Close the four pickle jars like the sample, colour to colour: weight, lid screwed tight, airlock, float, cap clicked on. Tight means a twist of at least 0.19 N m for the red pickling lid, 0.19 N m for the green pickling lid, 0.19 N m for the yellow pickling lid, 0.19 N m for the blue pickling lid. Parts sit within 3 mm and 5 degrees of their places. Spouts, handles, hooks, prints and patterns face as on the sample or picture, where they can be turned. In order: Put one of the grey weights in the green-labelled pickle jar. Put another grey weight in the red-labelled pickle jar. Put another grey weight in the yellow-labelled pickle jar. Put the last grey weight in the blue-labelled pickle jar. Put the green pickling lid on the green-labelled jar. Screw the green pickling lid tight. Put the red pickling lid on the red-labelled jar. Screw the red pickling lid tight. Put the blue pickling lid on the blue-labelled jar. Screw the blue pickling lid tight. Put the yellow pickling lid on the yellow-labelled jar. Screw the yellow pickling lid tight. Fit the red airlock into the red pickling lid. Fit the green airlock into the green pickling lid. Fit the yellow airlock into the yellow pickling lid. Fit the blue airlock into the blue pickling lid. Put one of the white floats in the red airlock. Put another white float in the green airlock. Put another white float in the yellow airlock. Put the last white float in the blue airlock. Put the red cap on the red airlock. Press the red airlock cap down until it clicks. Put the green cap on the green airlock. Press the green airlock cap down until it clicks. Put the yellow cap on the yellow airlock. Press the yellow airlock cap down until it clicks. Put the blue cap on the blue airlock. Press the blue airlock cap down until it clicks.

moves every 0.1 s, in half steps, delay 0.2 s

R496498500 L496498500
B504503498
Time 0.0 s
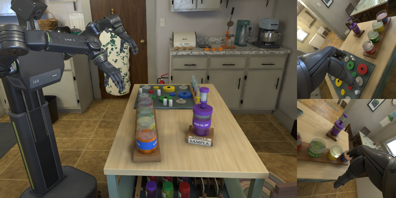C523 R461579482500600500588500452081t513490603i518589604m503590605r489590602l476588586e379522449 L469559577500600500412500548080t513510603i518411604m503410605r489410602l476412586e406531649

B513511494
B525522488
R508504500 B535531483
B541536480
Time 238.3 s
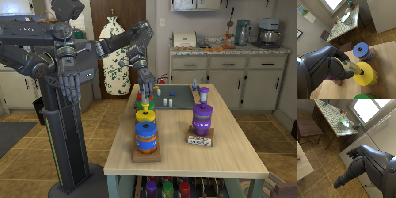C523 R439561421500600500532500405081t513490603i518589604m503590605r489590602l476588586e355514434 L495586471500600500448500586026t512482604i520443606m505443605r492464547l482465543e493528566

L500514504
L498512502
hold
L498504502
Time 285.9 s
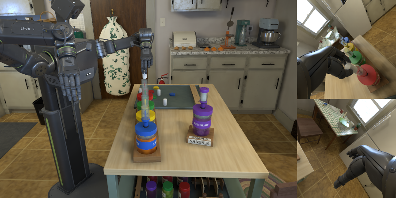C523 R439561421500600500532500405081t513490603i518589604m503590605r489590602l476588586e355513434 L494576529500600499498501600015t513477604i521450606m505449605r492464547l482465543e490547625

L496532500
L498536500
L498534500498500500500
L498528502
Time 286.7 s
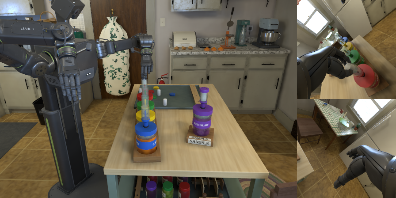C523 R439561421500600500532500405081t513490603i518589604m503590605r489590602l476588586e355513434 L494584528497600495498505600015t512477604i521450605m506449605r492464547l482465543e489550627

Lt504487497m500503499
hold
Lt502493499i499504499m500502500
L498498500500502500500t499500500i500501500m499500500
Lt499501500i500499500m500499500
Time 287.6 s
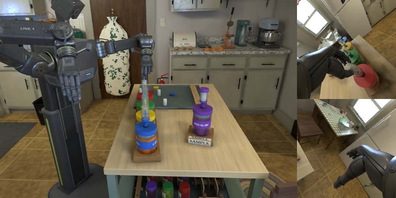C523 R439561421500600500532500405081t513490603i518589604m503590605r489590602l476588586e355513434 L494584528497600495498505600019t512479605i521448606m505448605r492464547l482465543e489551627

Li499490500r500501503l500501502
Lt500504500r500502504l500502505
Lt501500500r500501505l500500503
Lm500499500l500500502
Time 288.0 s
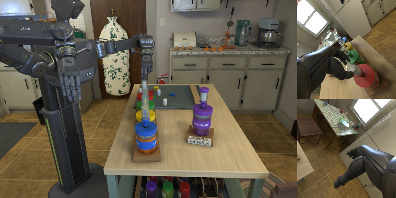C523 R439561421500600500532500405081t513490603i518589604m503590605r489590602l476588586e355513434 L494584528497600495499505600032t512485605i521440606m505440605r492465549l482466544e489551627

L498496494502500498500r500500503l500500501
L494490484504500498500r500500502l501501503e513486476
L491488472506500496500r500500502e521482461
L489490462508500494500l500500501e525478453
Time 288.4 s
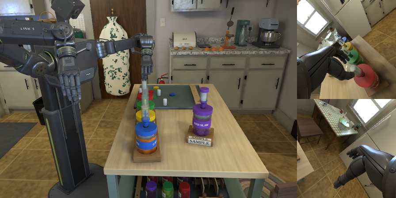C523 R439561421500600500532500405081t513490603i518589604m503590605r489590602l476588586e355513434 L494584528497600495499505600035t513485605i520437606m505438605r492466554l481466547e489551627

L491494464l500500501
L493496476504500496500
hold
hold
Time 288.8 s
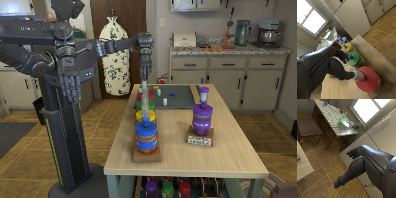C523 R439561421500600500532500405081t513490603i518589604m503590605r489590602l476588586e355513434 L493583523500600499499501600035t513485605i520437606m505438605r492466555l482467550e493547620

hold
hold
hold
L498502500
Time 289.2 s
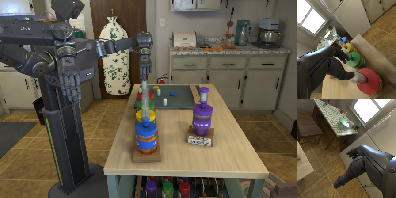C523 R439561421500600500532500405081t513490603i518589604m503590605r489590602l476588586e355513434 L493583522500600500499500600035t513485605i520437606m505438605r492466556l482467550e493547620

L498506500
L498512502
L498514502
L498516502
L498514502
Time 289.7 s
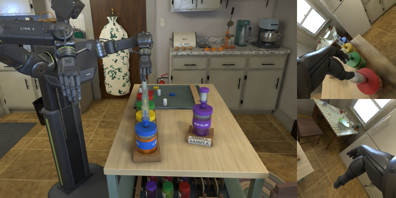C523 R439561421500600500532500405081t513490603i518589604m503590605r489590602l476588586e355513434 L493584522500600500499500600035t513485605i520437606m505438605r492466556l482467550e493548620

L498514500
L498514500
L498514502
L500512502
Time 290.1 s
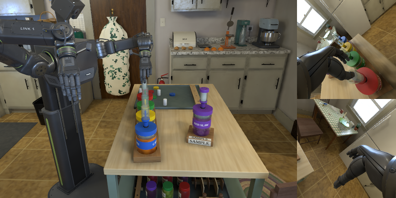C523 R439561421500600500532500405081t513490603i518589604m503590605r489590602l476588586e355513434 L493586522500600500499500600035t513485605i520437606m505438605r492466556l482467550e493548620

L498498502
Lt500499500
hold
hold
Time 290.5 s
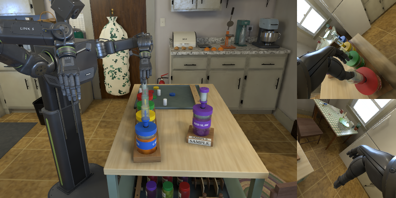C523 R439561421500600500532500405081t513490603i518589604m503590605r489590602l476588586e355513434 L493587522501600500499500600034t513484605i520437606m505438605r492466556l482467550e493549620

hold
hold
L500500500
L502500500
hold
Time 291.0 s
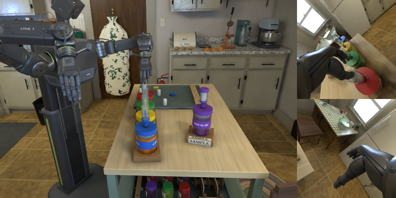C523 R439561421500600500532500405081t513490603i518589604m503590605r489590602l476588586e355513434 L493587522500600500499500600034t513484605i520437606m505438605r492466556l482467550e493549620

hold
L500496502t499501500
L498492502
L498476502
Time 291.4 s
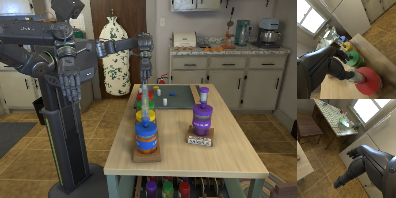C523 R439561421500600500532500405081t513490603i518589604m503590605r489590602l476588586e355513434 L493587522500600500499500600034t513484605i520437606m505438605r492466556l482467550e493549620

L498464502
L498466500
hold
hold
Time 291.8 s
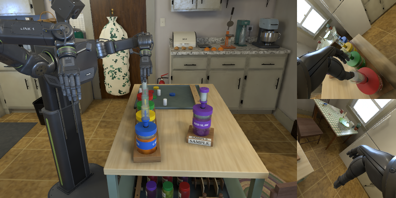C523 R439561421500600500532500405081t513490603i518589604m503590605r489590602l476588586e355513434 L493583522500600500499500600034t512484605i520437606m505438605r492466556l482467550e493548620

hold
L498498502
hold
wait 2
L496504502
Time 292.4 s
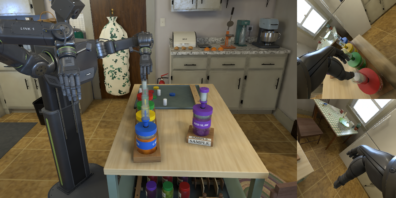C523 R439561421500600500532500405081t513490603i518589604m503590605r489590602l476588586e355513434 L493582522500600500499500600034t512484605i520437606m505438605r492466556l482467550e493547619

L496506502
L496506504
hold
L498502502
hold
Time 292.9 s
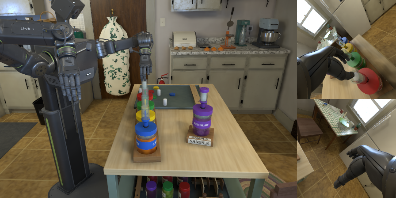C523 R439561421500600500532500405081t513490603i518589604m503590605r489590602l476588586e355513434 L493582522500600500499500600034t512484605i520437606m505438605r492466556l482467550e493548620

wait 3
L498504502
L498508502
L498512502
L498514502
